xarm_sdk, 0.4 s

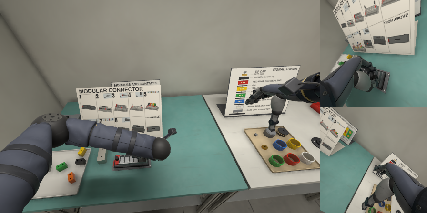R 408 -365 337, 0 0 -100, 100 0 0, 96, tips 15 -12 123, 21 106 124, 4 106 125, -13 107 122, -28 104 102. L 446 32 56, 0 0 -100, -71 -70 0, 11, tips 15 -33 124, 24 -58 125, 6 -59 125, -10 -40 66, -22 -39 60. Base. Head -6 43. Camera 133 -9 654, 73 -7 -68, -10 -99 0
right.set_servo_cartesian([408.0, -364.9, 336.6, 179.9, 0.0, 90.0])
right.set_gripper_position(850)
right.move_thumb(14.9, -12.0, 123.1)
right.move_index(21.1, 105.6, 124.2)
right.move_middle(3.9, 106.2, 125.3)
right.move_ring(-12.5, 106.7, 121.6)
right.move_little(-28.2, 104.4, 102.2)
left.set_servo_cartesian([446.3, 31.5, 56.0, 179.8, 0.0, -45.3])
left.set_gripper_position(95)
left.move_thumb(14.8, -33.0, 124.1)
left.move_index(23.5, -58.4, 125.2)
left.move_middle(6.0, -59.2, 125.0)
left.move_ring(-9.8, -40.2, 66.2)
left.move_little(-21.6, -38.7, 59.8)
base.move(0.0, 0.0, 0.0)
head.move(-5.8, 42.9)

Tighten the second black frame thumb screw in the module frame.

right.set_servo_cartesian([408.0, -364.5, 336.7, 179.9, 0.0, 90.0])
left.set_servo_cartesian([447.0, 32.8, 55.8, 180.2, -0.1, -87.7])
left.set_gripper_position(0)
left.move_thumb(20.2, -73.4, 102.8)
left.move_index(20.1, -39.9, 116.9)
left.move_middle(5.1, -41.0, 114.7)
left.move_ring(-9.8, -40.2, 61.4)
left.move_little(-20.2, -39.0, 55.5)
